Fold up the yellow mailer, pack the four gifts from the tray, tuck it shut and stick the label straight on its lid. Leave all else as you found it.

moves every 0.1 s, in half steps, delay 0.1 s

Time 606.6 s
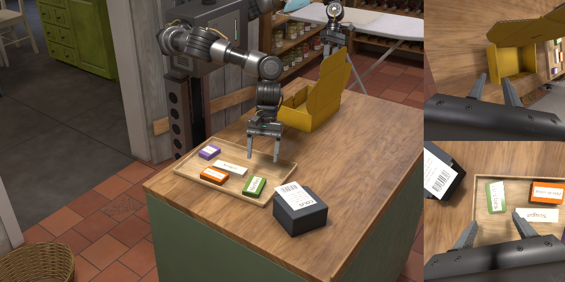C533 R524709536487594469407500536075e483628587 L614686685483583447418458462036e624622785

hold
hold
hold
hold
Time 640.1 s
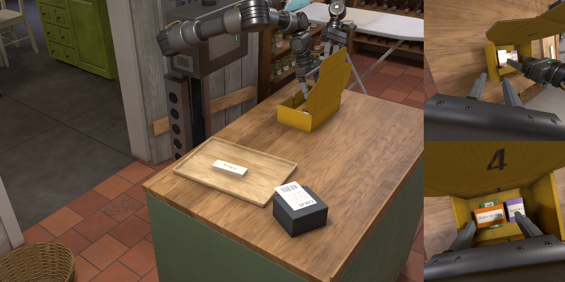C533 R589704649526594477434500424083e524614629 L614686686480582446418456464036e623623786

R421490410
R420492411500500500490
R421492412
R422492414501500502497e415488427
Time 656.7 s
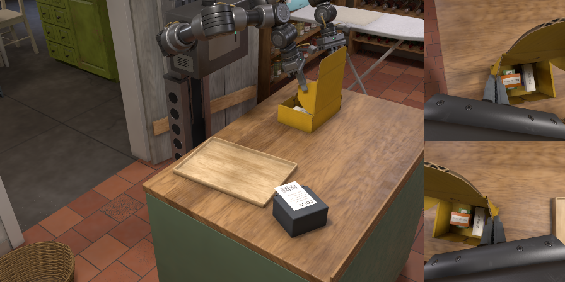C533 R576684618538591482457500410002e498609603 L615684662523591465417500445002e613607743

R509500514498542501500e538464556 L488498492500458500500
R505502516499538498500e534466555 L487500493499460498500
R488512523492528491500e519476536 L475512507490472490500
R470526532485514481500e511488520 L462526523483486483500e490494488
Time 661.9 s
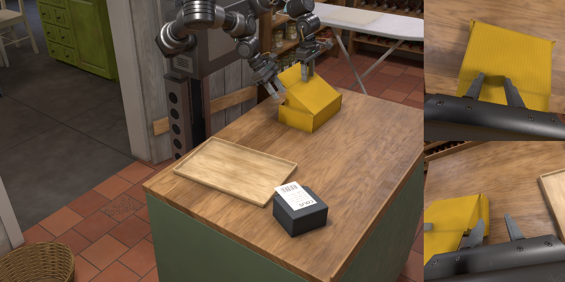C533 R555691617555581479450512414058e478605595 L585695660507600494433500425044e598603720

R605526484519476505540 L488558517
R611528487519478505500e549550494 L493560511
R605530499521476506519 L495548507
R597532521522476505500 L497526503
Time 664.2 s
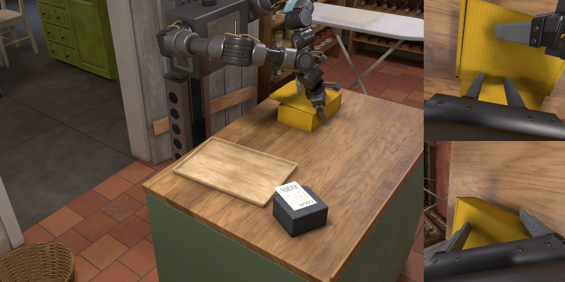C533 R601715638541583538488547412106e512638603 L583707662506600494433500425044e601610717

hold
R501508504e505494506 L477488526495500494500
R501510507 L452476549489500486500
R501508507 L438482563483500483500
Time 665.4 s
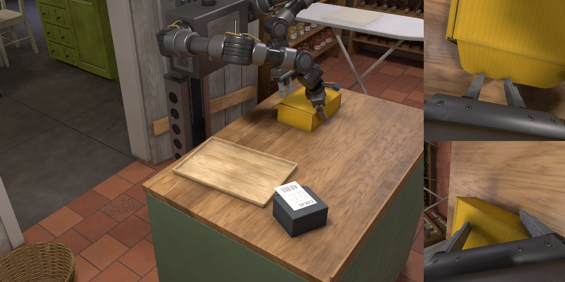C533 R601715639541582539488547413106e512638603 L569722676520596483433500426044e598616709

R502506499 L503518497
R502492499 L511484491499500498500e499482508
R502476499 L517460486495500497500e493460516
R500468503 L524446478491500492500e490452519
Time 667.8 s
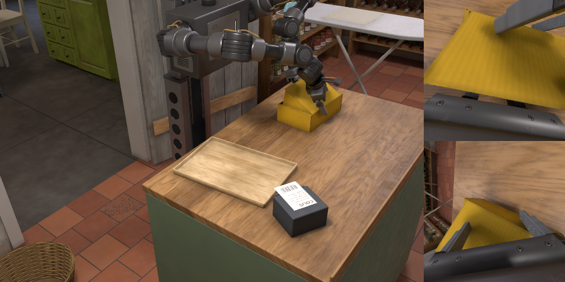C533 R601710638543582537484547413106e511635603 L586715661531591471431500428044e600614713

L497478503501500502500
L491458508504500505506e492460522
L477440519510500512500
L462432526515500519526
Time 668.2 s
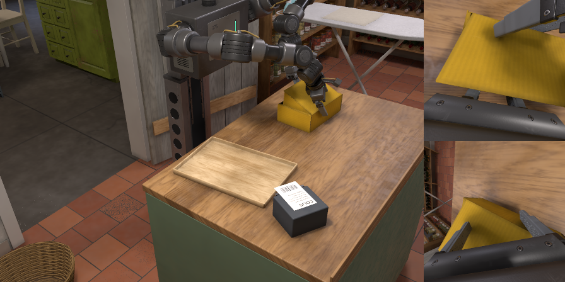C533 R601710638543582537484547413106e511635603 L584708663527593474431500428046e599608717

L449428526519500520500
L447436520518500519500
L463460512513500513500
L484484505
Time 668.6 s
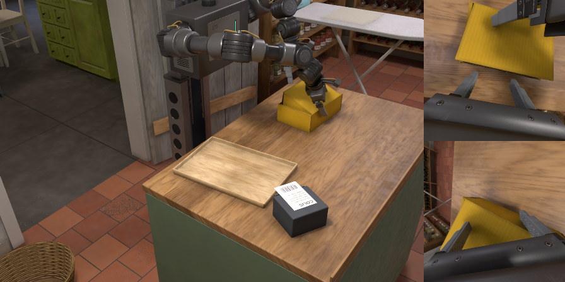C533 R601711638543583537484547413106e511635603 L574696667516598485430500428070e597599721

hold
hold
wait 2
L499502498
hold
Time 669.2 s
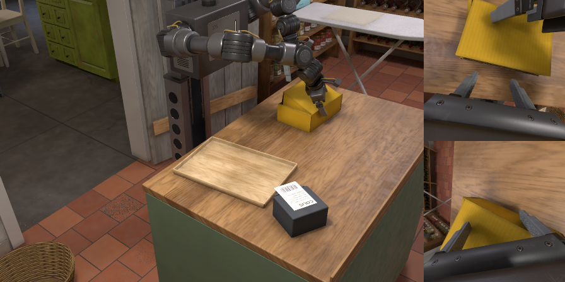C533 R601711638542583536484546413106e511635603 L574695667515598486430500428070e596599721

hold
hold
L530490473503498503500
L556484449504498505500
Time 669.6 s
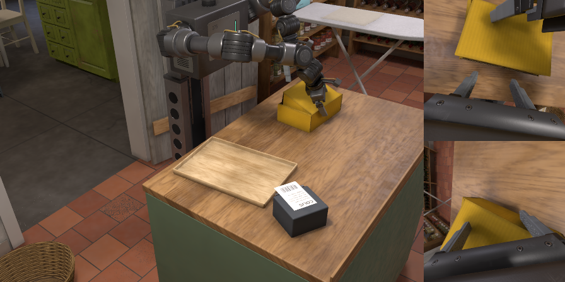C533 R601711638543583536484546413106e511635603 L576695666515598486431500428070e597600721

L556508449504498505500e506518485
R498500494 L536542468e507530477
R494474471 L512566490
R489444445497502500497 L498570504
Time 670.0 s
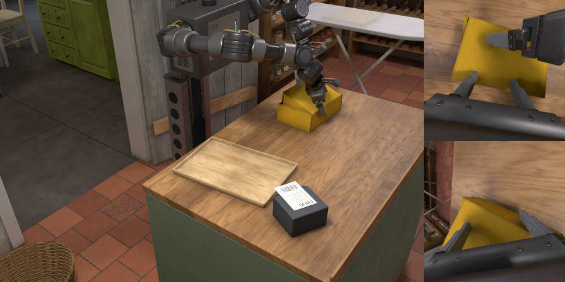C533 R601709636542583536484546413106e510634602 L584701659512599488431500427070e598606717

R479428430500508497500 L492554506
R467436431503514495490 L494536505
R461454434505524491500 L496524501
R461468434506532488493 L498520501
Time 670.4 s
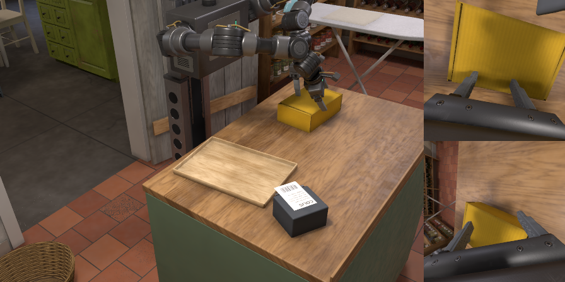C533 R595697622549581533478548415096e499628595 L583709659513598488431500427070e600611715

R463476432507536487500 L500514500
R466478433507536487492e420504459 L501500502501500502500
R467480434507536487500 L508472501504500505500
R466478433506536485496 L523442502507500505484
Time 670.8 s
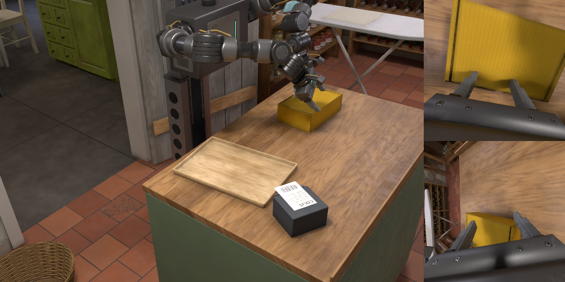C533 R588692609563574522462555425081e482629587 L583709659511599489431500427070e601611715

R464486437506538485500 L546434512507500505500
R464494439507536487495 L563448523505500506472
R466502440507536487500 L577462531505500506500e522480552
R471504439507536487496 L582466534505500506484e516480549
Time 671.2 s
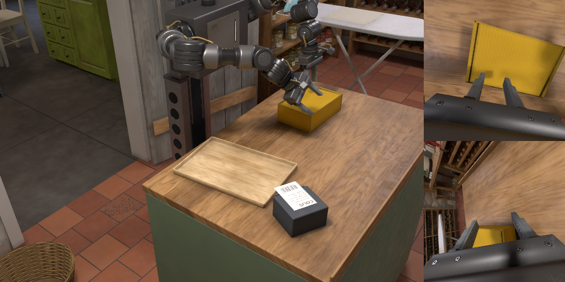C533 R581690596574567508450562440072e468634581 L595698663507599493431500428039e603605724

R469504440507538487500 L581464532505500506500
R466504440506538485495e450520489 L572464529507500505500
R466504440506536485500e451520491 L546478519
R465506438506536485496e455522493
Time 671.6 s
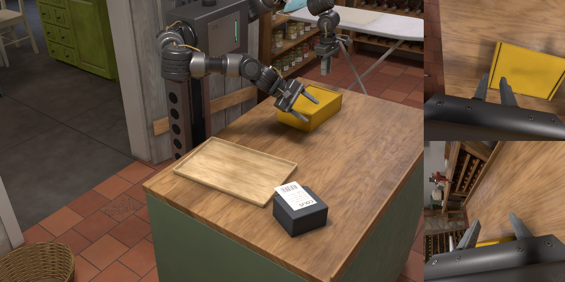C533 R574691583580559490443570457063e458638579 L609691669504600496431500428024e606603731

R465504438507536487500e457522494 L501500502500500500500
R464506437507538487496e461522496
R464504439506536485500e466520497
R464504439506538485495
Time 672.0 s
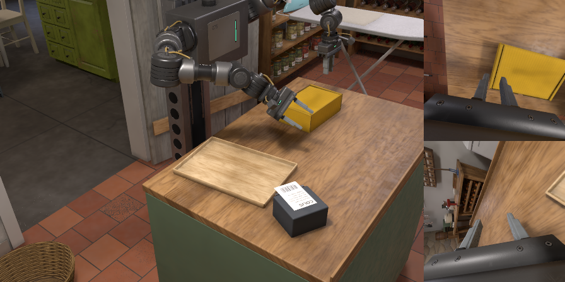C533 R567692571581551472442578476055e450643578 L609691669504600496431500428024e606603732

R464504439506536485500
R462506438507536487496
R462504438507538487500
R462504441507538487495
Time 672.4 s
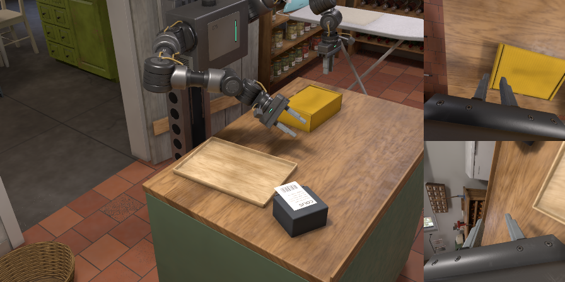C533 R559693558576545454446584494046e444646578 L609691669504600496431500428024e606603732

R462506441506538485500
R461506439506538485496e490512500
R458506439506538485500e491508502
R459504440507536487496e496504501
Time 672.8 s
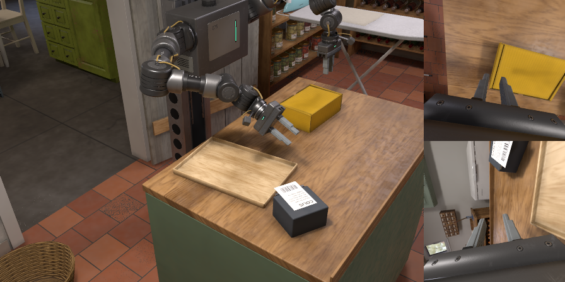C533 R551694546566540437456589511037e442649578 L609691669504600496431500428024e606603732

R459506440507536487500e500504500
R459506440507538487495e506506501
R459508440507538487500
R460506442506536485496
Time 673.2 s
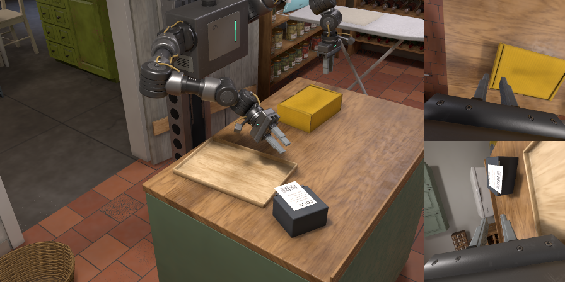C533 R543696533552538424470592526028e442650578 L609691669504600496431500428024e606602732

R459506443506536485500
R460506448506536488500
R472504466504524492500
hold
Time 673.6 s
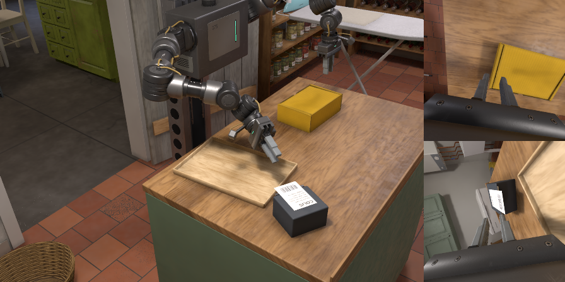C533 R536697523537537415485593534024e444653577 L609691669504600496431500428024e606603732

R499498498
hold
hold
R510532484
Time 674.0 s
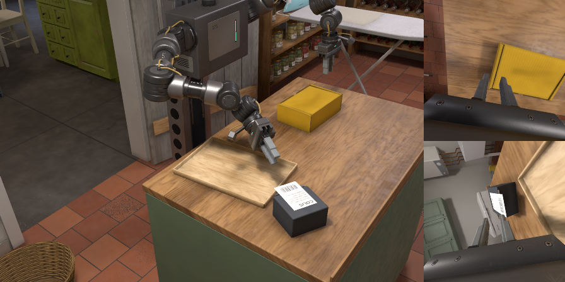C533 R535697523537537415486593534024e444653578 L609691669504600496431500428024e606603732

R518562465e528516500
R522576451
R524564447
R519540456500500500500
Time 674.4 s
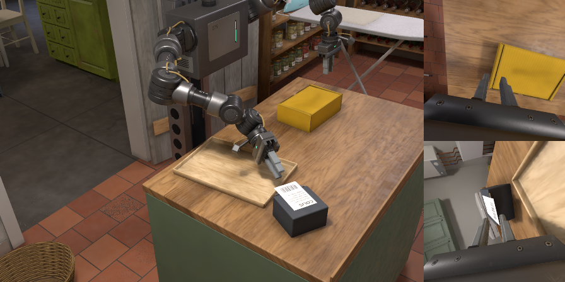C533 R539710514536538415485593535024e451657578 L609691669504600496431500428024e606603732

R513516469
R511500476
R511500478
R506500485
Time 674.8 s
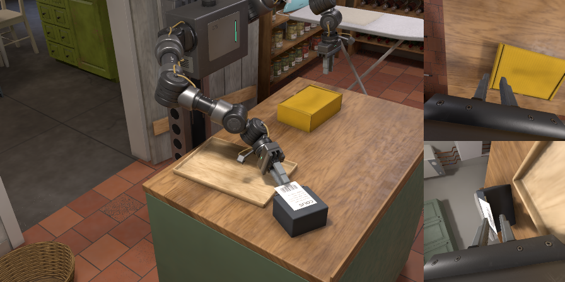C533 R542711509536537415485593534024e456659578 L609691669504600496431500428024e606603732

hold
hold
R498498501500500500476
hold
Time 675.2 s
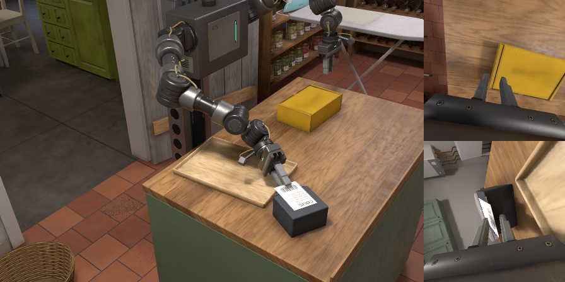C533 R542712508536538415485593535024e456659578 L609691669504600496431500428024e606603732

hold
hold
hold
R500514500503500503500
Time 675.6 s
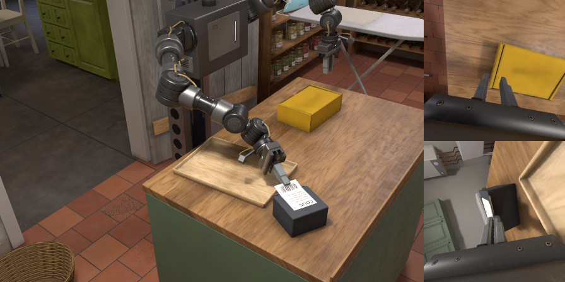C533 R542710508537536414486593533002e456659578 L609691669504600496431500428024e606603732

R500512500
R500494500
R500468503
R496436514e483464498
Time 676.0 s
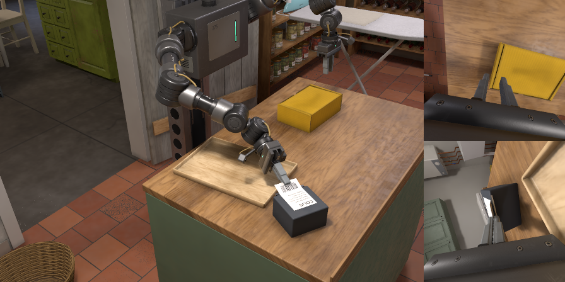C533 R542708507536537414485593534000e455658578 L609692669504600497431500428024e606603732

R490400526e473452496
R481390544e466452499
R478406552e469458500
R485444535e480476501
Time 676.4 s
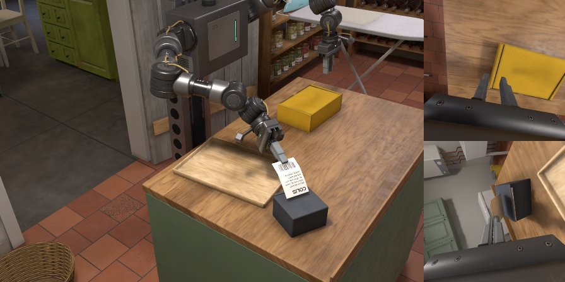C533 R539688515536537415485593534000e449648577 L609691669504600496431500428024e606603732

R494480512
R498500501
hold
hold
